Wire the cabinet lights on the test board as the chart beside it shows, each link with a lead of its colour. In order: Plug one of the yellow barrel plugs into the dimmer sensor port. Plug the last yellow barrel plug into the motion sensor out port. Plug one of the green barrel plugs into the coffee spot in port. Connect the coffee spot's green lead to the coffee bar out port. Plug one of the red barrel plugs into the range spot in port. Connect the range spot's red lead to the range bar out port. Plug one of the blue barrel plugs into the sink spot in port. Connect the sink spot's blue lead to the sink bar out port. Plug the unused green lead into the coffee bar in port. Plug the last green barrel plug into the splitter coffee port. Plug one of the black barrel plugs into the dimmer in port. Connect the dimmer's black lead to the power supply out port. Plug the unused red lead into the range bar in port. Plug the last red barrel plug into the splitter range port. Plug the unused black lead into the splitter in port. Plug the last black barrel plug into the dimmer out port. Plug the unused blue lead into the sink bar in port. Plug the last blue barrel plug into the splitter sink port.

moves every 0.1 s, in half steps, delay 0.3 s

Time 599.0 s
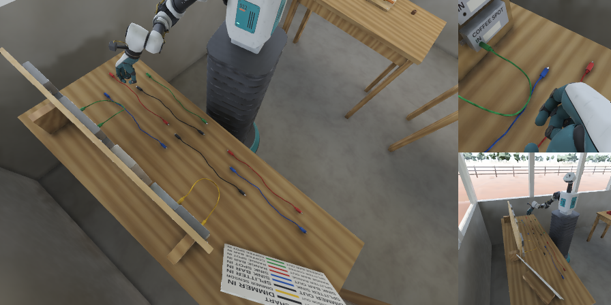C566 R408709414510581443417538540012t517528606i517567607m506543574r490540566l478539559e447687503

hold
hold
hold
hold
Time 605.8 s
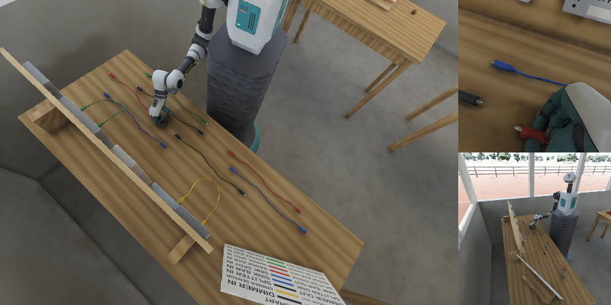C566 R445754390533590471435500424003t518533606i518558607m506543574r490540566l478539559e490709490

Rm500500497r500500497l501500498
Rm500500497l500500498
Rm500500497r500500497l500500498
hold
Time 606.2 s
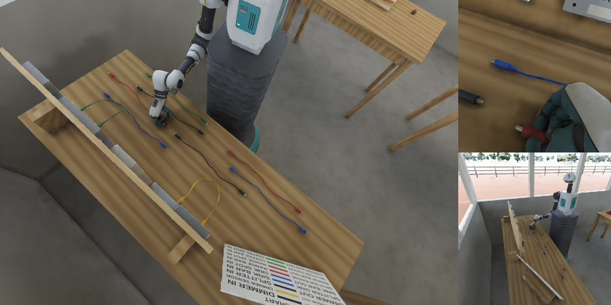C566 R445754391533590471435500424001t518534605i519557607m506543570r490540562l479540556e490709490

R503494501499498498500m500500497r500501497l500501498
R503480501
R500456500498500497500t501506497m500500497r500501498l500501498
R499436498497502495500t501503499i501495498m500501498r500501498l500501498
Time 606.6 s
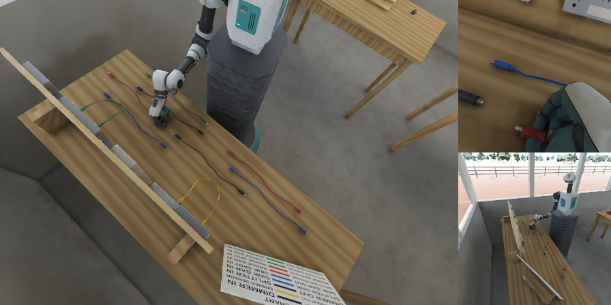C566 R445754391533590471435500424001t518534606i518557607m506543567r490540559l479540554e489709490

R500420496496502493500t501502499i501496498
R498408492494504494500r499502499
R491402485491508494500
R486402478491512494500l500500501
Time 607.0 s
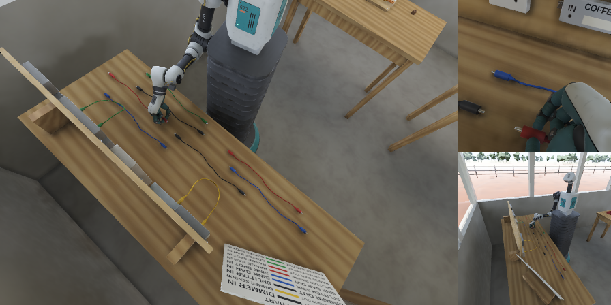C566 R445744391536588469435500424002t518534606i518558608m506544563r490541557l478541551e485708492

R481400472491514494500
R479398469491518494500
R479398469491520494500
R481396469489520493500
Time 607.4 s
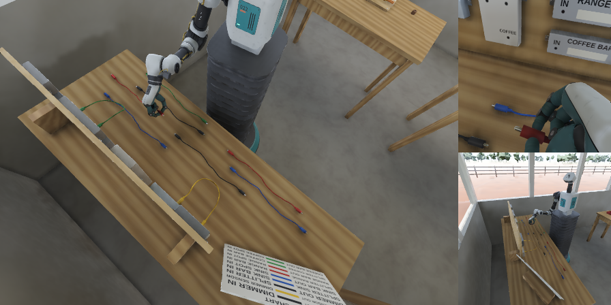C566 R443723387537584461429499429002t518534606i519558608m506544563r489543556l478542551e477707490

R482396474489520493500
R481394476489522493500
R483394480487522494500
R485394483487522494500
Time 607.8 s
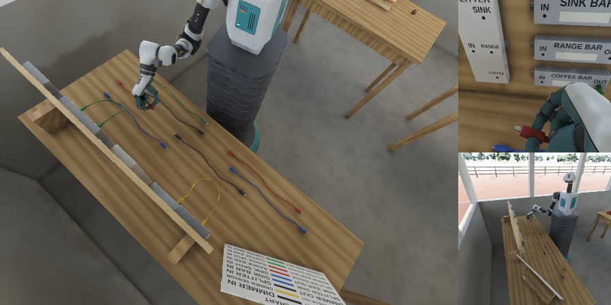C566 R438701380535579450420498440002t518534606i519558608m506544563r489543556l478542552e470706480

R486390485487522494500
R487392487487522494500
R488394491484522493500
R489394493484522493500
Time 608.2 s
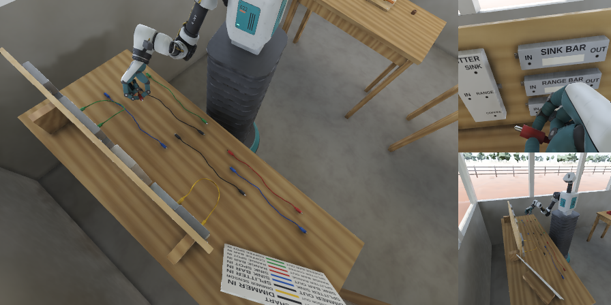C566 R433677376529572437411497455002t518534606i519558608m506544563r489543556l478542552e465703465

R491392496484524493500
R492400498484524493500
R495428499485520495500
R497462499491516496500l501500500
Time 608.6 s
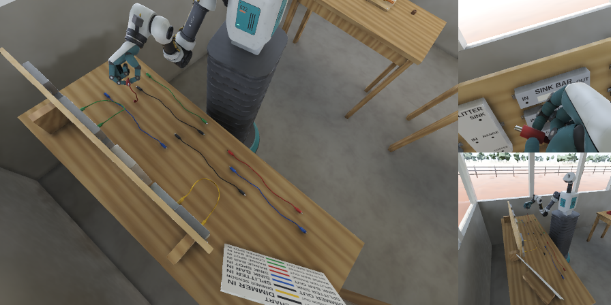C566 R429654374521563425404498471002t518534606i519558608m506544563r489543556l478542552e463696446

R500506500496514498500
R502540499502512499500
R502562499504510500500
R500570500507508500500
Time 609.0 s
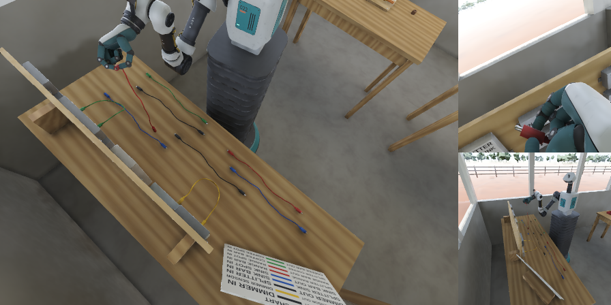C566 R427642373512555417401500485002t518534606i519558608m506544563r489543556l478542552e467692436

R488574503511510498500
R473572505511514495500
R453572507516516492500
R440570509521518488500
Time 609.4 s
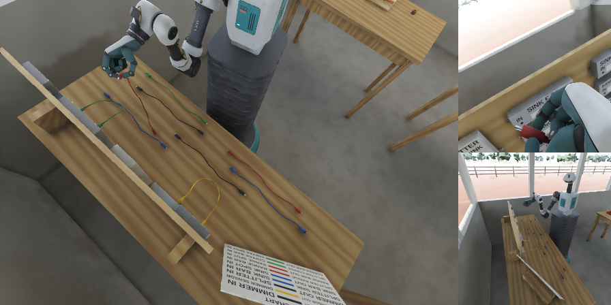C566 R426656373507558419400501493002t518534606i519558608m506544563r489543556l478542551e476699442

R427568511519522486500
R425564515518522484500t500503498
R424564521517522482500
R422560526517524482500t500504498i501495497
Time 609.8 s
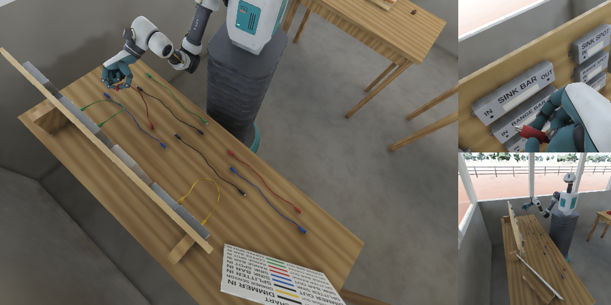C566 R414673375502568426401509506002t518534606i519558608m506544563r489543556l478542551e468700451

R424560532516524483500t500505498i501494497m500501500
R423558535516524483500t500506497i501493496
R422556541514526484500t501507497l500500499
R424552544514526484500t501508496i501492495
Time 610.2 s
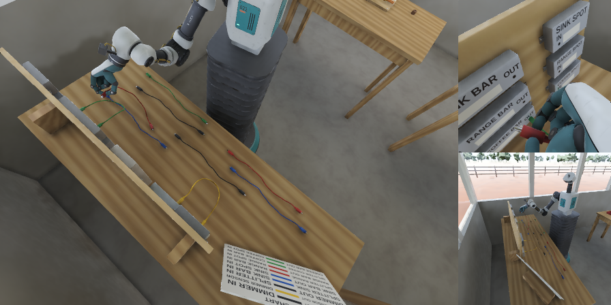C566 R397688380499577436405520524002t518534606i519558608m506544563r489543556l478542551e456696458

R424550548511526484500
R427546549510526485500t501509496i502491496
R433540548508524486500
R444534543507520489500
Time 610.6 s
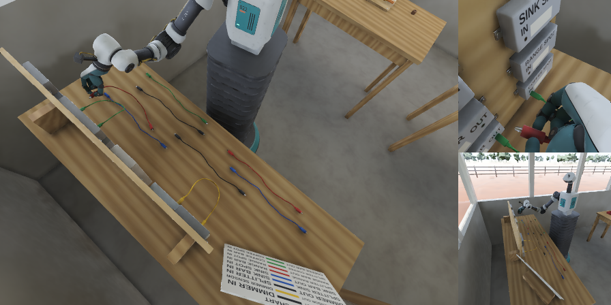C566 R379701389499583444415528544002t518534606i518557607m506545563r489543556l478542551e447690462

R463522532506514491500
R479514520504510495500
Rt501508497i501492496
R499496503t501505498i500495497m500500499
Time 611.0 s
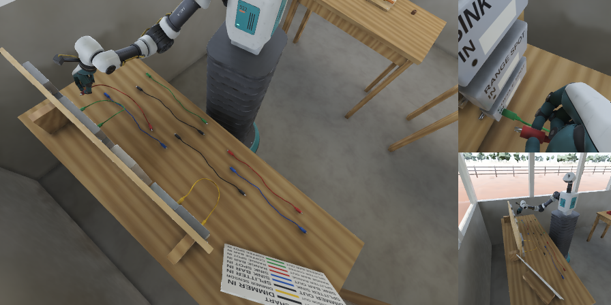C566 R365710399499586449426534559002t518534606i519557608m506545563r489543556l478542551e441685462

Rt501504499i500496498
R503496501500500500500t501504498m500499500l501500501
hold
Rm500500501
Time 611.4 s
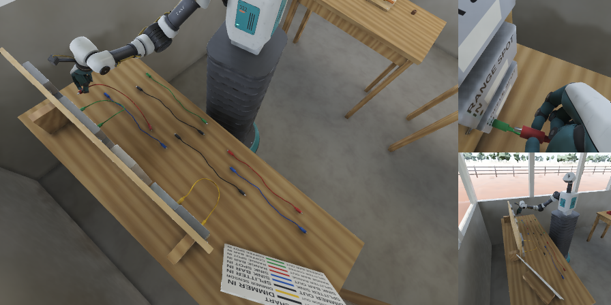C566 R363712401498587450429534561002t518534606i519557608m506545563r489543556l478542551e441685462

R501496497i500495498
R496496493t500505498i500495497
R489496486498502501500
R483494475
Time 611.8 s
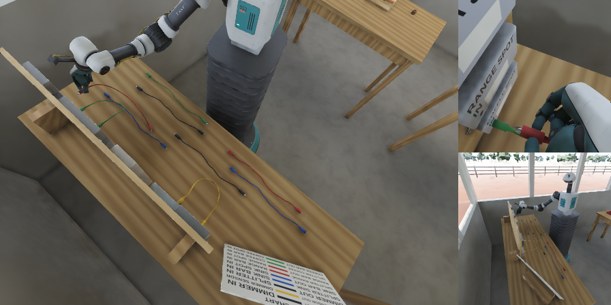C566 R363712401498587450429534561002t519534606i519557608m506545563r489543556l478542551e440685461

R480494470498504501500
R477494470499504503500
R483496475501504502500
R488494484500504500500
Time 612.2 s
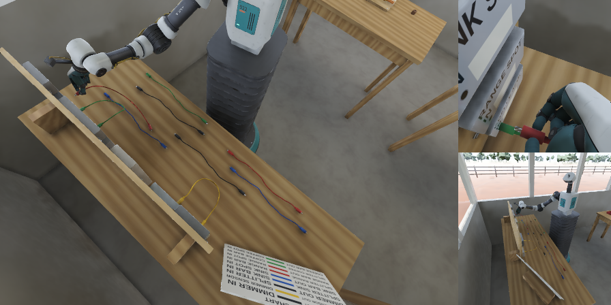C566 R359712397498586449429535562002t518534606i518557608m506545563r489543556l478542551e440682454

R494494490
R497494495500502500500
R500496496t502506497i501494497m500500499
Rt502507497i501493497
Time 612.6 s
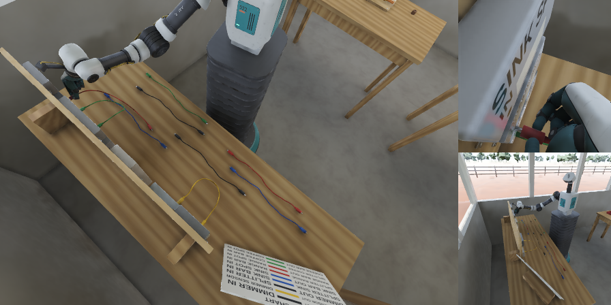C566 R355712392496586449431535564002t517534606i518557608m506545563r489543556l478542551e440678447

Rt503508496i502492496
Rt503509496i502491495
Rt503510495i502489494
hold
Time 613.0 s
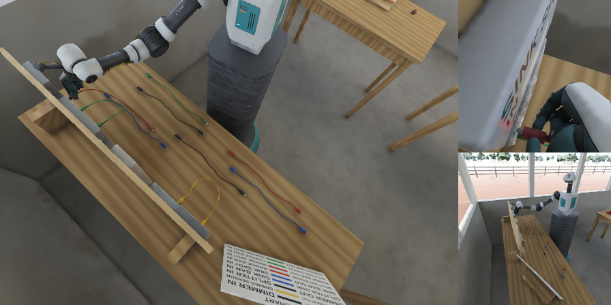C566 R355711392496586450432534565002t517534606i518557608m506545562r489543556l478542551e440677446

R500496496t503514493i503486492m500500501
R498496492500504500500t504522487i504480486
R495494489502506499500t505523486i505479485
R493494485502508499500
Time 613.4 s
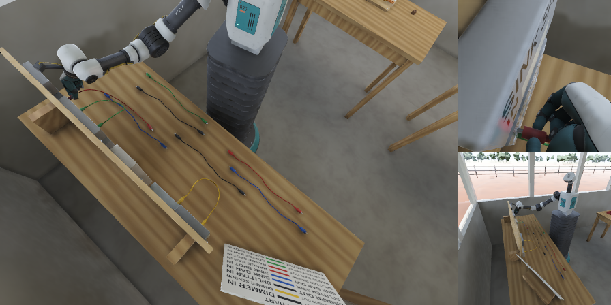C566 R355712392496586450432534565002t517534606i518557607m506545562r489543556l478542551e440677446

R491494482502510499500
R490494480502510499500m500500499
R492494479502508499500t505523486i505478485
R494496483
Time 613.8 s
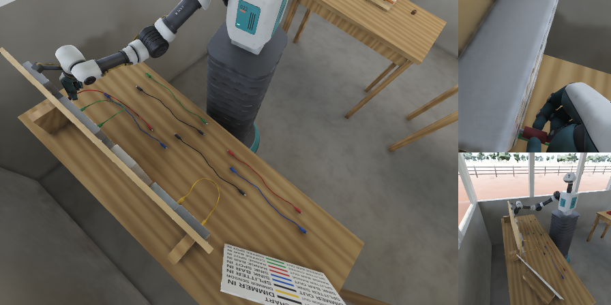C566 R354711391494587451436534568001t516535606i519557607m506545563r489543556l478542551e440674441

R496496486
hold
hold
R498496492497494502500
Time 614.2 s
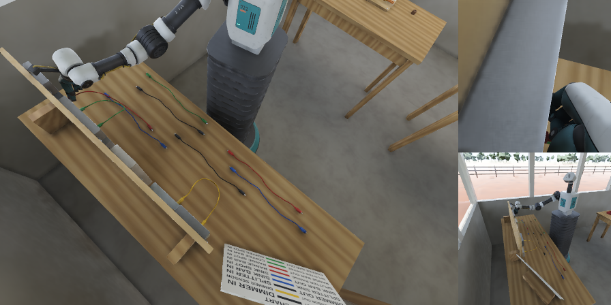C566 R353712390493588453440534572001t515536606i518557607m506545562r489543556l478542551e440671438

R500496496496488505500
R503496501496484505500
R505496504497484502500
R505496504498490501500
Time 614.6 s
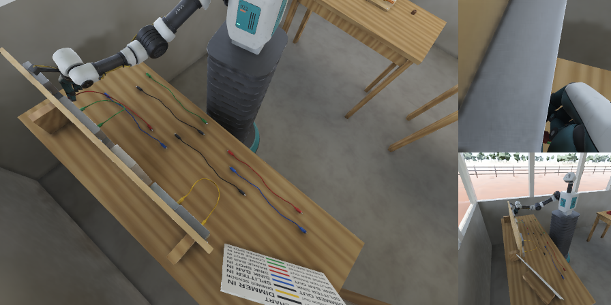C566 R353712390493587451437534570001t515535606i518557607m506545562r489543556l478542551e440674441

R505496504498494501500
R507496503
hold
Rt502521486i504480486l500500499
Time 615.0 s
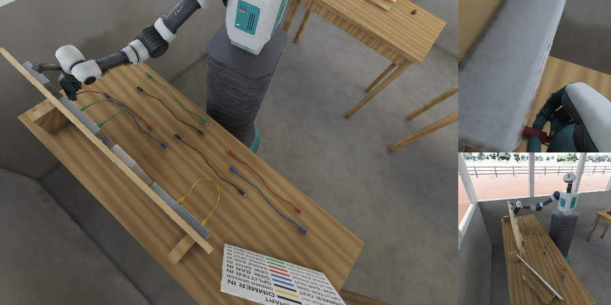C566 R354712390496586449431534564001t517535606i518557608m506545562r489543556l478542551e440677445

Rt503523484i505478484
hold
R503496501
R502496499t502518489i504483489
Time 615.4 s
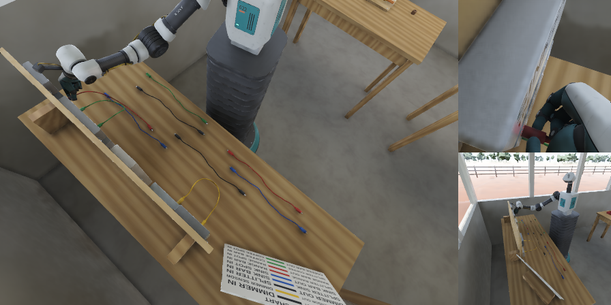C566 R354712390496586449430534563001t517535606i519557608m506545562r489543556l478542551e440677445

Rt500506497i501493497
Rt500499500i500501500
Rt500496501i500503500
Rt501495501i500505500
Rt500491501i499509500m500499505r500498503l501498502
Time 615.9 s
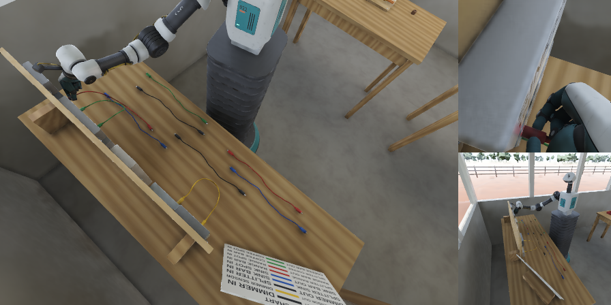C566 R354712390496586449430534563001t517534606i518557608m506545562r489543556l478542550e440676445

Rt500494500m500498507r500499503l501498505
R501494502t500498499i499504500m500499509r500498506l500499504
R502494503t500502499m500500506r500500504l500499506
R503490505i500499500m500500504
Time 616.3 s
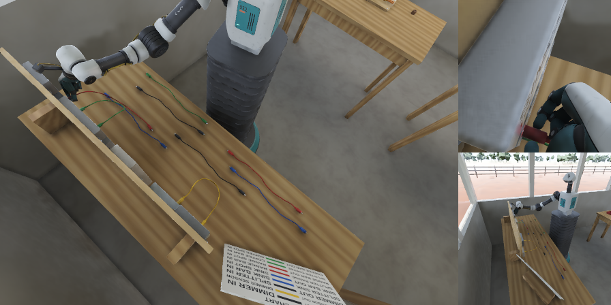C566 R354712390496586449430534563012t517527607i518565608m506544565r490542558l478541552e440676445

R505486509t500501500m500500503r500500502l501499504
R506476513r500500502
R510472520501498502500r500500502
R517474527501492506500r500500502
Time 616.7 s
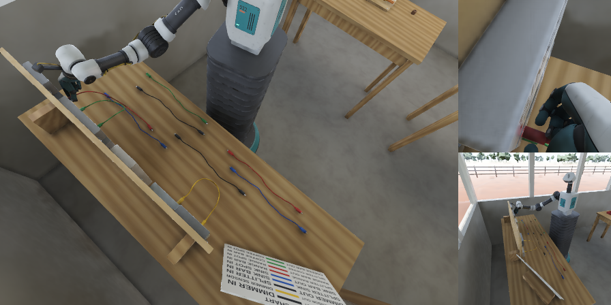C566 R353711390496586449430534563012t517527606i517567608m506543573r490541562l478539558e439676446

R525482534502486508500
R537494538505482511500r500499501
R544504538505478516500
R546510537503478517500
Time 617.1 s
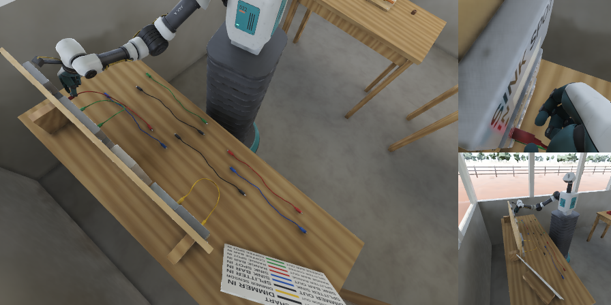C566 R356707395495586449427532561012t517528607i517567608m506543574r490541565l479539560e439681454

R540508532501480513500
R530504522501484509500
R519502512501490506500
hold
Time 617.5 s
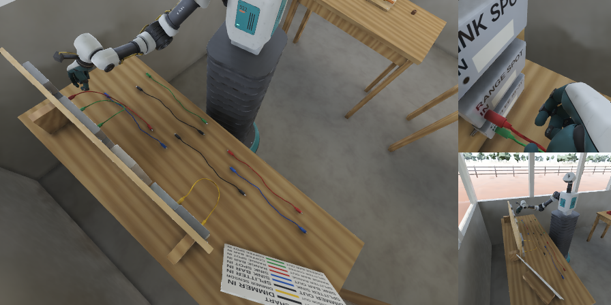C566 R364708403493587451416521549012t517528607i517567608m506543574r490540566l479539560e442688473

R503498501
hold
R503496501
R504496500
